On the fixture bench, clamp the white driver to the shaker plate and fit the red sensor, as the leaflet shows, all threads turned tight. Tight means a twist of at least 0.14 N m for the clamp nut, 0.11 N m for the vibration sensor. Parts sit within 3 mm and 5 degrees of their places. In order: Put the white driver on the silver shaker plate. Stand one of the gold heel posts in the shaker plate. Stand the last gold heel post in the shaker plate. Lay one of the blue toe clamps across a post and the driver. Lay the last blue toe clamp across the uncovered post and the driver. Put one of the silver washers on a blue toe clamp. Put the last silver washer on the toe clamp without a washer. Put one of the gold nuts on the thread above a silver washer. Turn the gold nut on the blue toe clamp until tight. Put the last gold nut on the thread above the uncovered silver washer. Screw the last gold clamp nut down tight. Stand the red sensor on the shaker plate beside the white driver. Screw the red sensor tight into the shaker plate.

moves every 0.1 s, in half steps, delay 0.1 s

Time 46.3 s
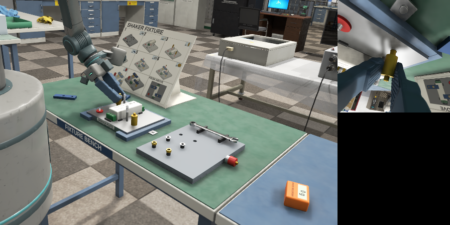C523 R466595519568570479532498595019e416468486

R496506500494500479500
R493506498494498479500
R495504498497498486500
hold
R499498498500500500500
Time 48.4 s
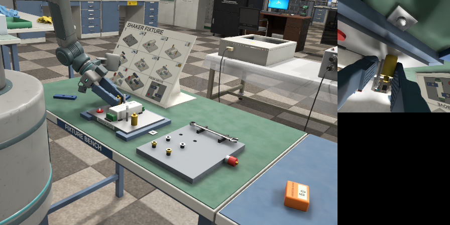C523 R466597519578558476531498595028e412477489

R486464512498500505500
R473440524494496511507
R472448535480488530500
R481474537466478552500
R493496538465470565500
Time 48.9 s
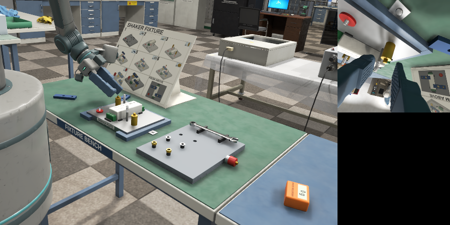C523 R461588524570566474525512596035e413468486

R496502534469462567500
R495504532478456566500
R492504532485452566500
R495504529491448563500
R497506528498442560500
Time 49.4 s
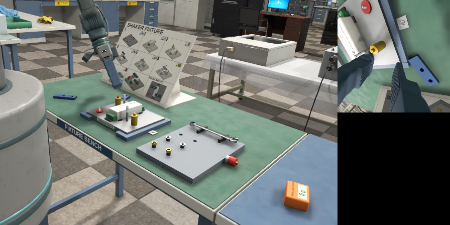C523 R459589533534590474473535590035e425464483

R497506529507440556500
R498506532514438553500
R498506534520434546500
R497510535525434539500
R498522534526440530500
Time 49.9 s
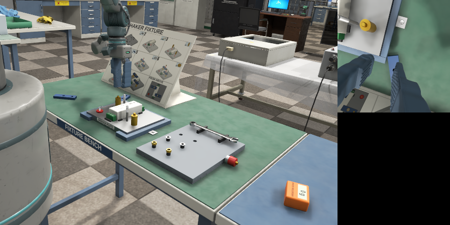C523 R458592543497600495416501554035e437464479

R501532528524452523500
R501526515516472512500
hold
hold
R498496496500500500500
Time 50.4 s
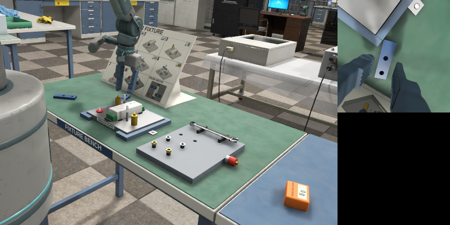C523 R458597548487599505406486533035e441468479

R498500496
R498520496501498502500
R496538495
R498542496
R501532497
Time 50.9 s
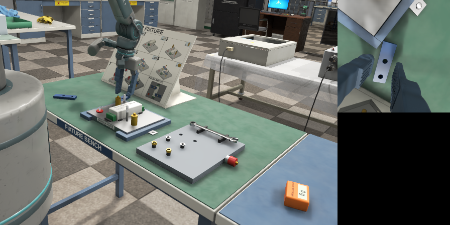C523 R458603547486599504406486532035e442473481

R503520497
R504512494
hold
hold
R501504497501500502482
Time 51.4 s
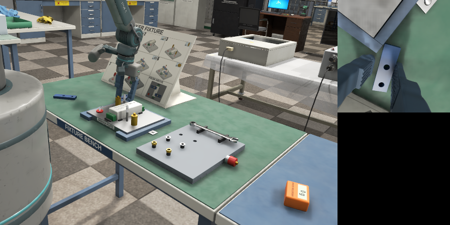C523 R459606547487599505406486532034e442475482

hold
hold
R497502497
hold
hold
hold
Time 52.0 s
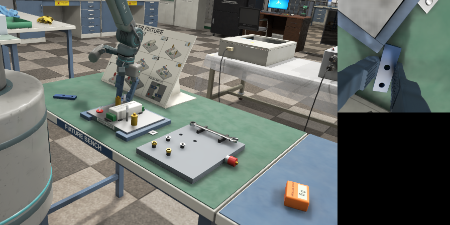C523 R459606547487599505406486532025e442475481

hold
R498482496
R499460492500496500500
R507436475501478497500
R511426454502454495500
R516436442501438496500
R515452441499430496500
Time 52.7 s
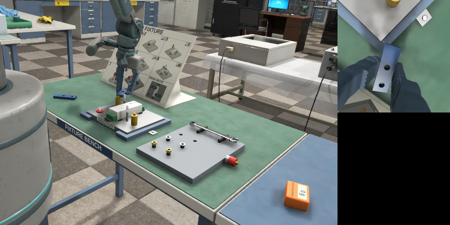C523 R460594541488599504401488510025e442461476

R514464444498426498500
R515466446498424498500
R516466442498426498500
R515468438498428499500
R516478437496438500500
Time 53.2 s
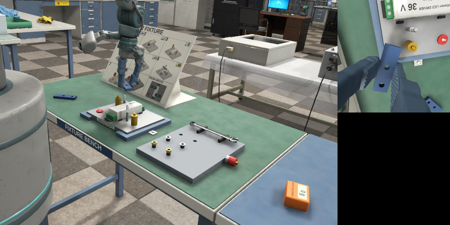C523 R464586527491599496415490448025e443451470

R516490441494452501500
R510498462496474502500
R504498484
hold
hold
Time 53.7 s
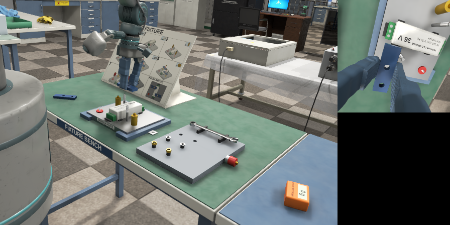C523 R467585517491599491434487426025e444449468

hold
hold
R494498477
R490502459499498499500
R487502456
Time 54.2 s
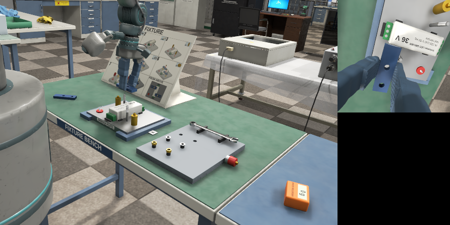C523 R465585513492599490434488426025e444447466

R491502469
R496502484
R500506492
R500506497
R500508497
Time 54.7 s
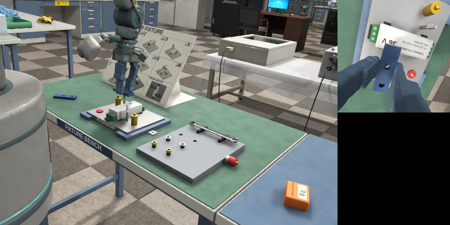C523 R464587510492599490434487426025e444447466

R500512497
R500520497
R500524497
R500522497
R500512497501500499500
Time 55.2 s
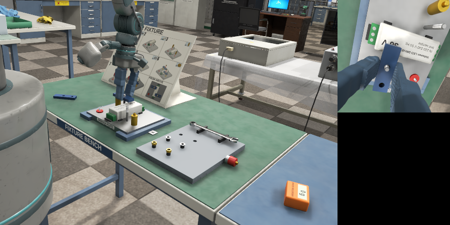C523 R465593510492599490434487426026e445451468

hold
hold
R499500496500500500510
R499500496500500500509
hold
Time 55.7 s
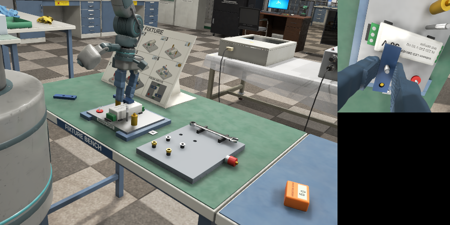C523 R464594510493599490434488426036e445451468

R499498499
hold
hold
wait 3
R499496496
R496490496
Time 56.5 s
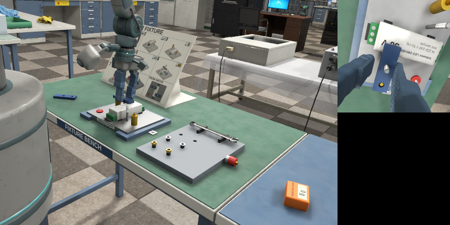C523 R464593510493599490434488426035e445451469

R489466500500498500500
R475442508500496500500
R445450524500488500500
R417478536499478501500
R403502543499470501500
